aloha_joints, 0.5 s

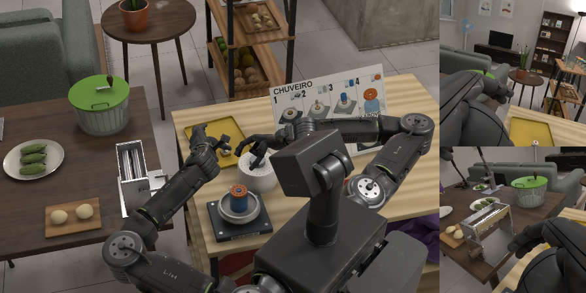R joints 107 92 -110 133 67 -33 86, 461 -245 246, 22 71 -67, 96 -29 0, 59, tips 13 3 105, 20 75 106, 6 75 106, -8 34 55, -18 32 50. L joints 90 17 -79 107 38 -51 117, 507 -172 356, 6 -83 -56, -98 6 -19, 81, tips 13 11 103, 20 -89 104, 6 -89 105, -8 -34 56, -18 -33 50. Torso joints 710. Base. Camera -342 722 1412, 51 -55 -66, -75 -66 -3
[1.566, 0.304, -1.384, 1.867, 0.666, -0.886, 2.045, 1.00, 0.013, 0.011, 0.103, 0.020, -0.089, 0.104, 0.006, -0.089, 0.105, -0.008, -0.034, 0.056, -0.018, -0.033, 0.050, 1.874, 1.614, -1.920, 2.328, 1.163, -0.578, 1.509, 0.74, 0.013, 0.003, 0.105, 0.020, 0.075, 0.106, 0.006, 0.075, 0.106, -0.008, 0.034, 0.055, -0.018, 0.032, 0.050, 0.710, 0.000, 0.000, 0.000]

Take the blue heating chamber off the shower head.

[1.667, 0.187, -1.489, 1.843, 0.844, -1.011, 2.151, 1.00, 0.013, 0.010, 0.103, 0.020, -0.089, 0.104, 0.006, -0.089, 0.105, -0.008, -0.034, 0.056, -0.018, -0.033, 0.050, 1.873, 1.613, -1.920, 2.328, 1.162, -0.577, 1.511, 0.74, 0.013, 0.004, 0.105, 0.020, 0.075, 0.106, 0.006, 0.075, 0.106, -0.008, 0.034, 0.055, -0.017, 0.032, 0.050, 0.710, 0.000, 0.000, 0.000]
